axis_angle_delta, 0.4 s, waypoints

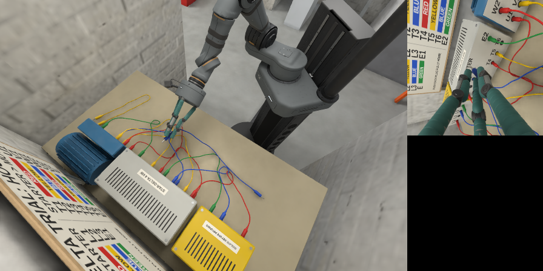R 617 186 215, 65 60 -48, 42 -80 -44, 16. Base. Camera 586 518 831, -13 -43 -90, -97 25 3

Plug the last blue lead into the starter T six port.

position: 3.4 -2.9 -5.0; rotation: -0.68 0.74 -0.02 1.6; gripper: 0.0
base: 0.0 0.0 0.0
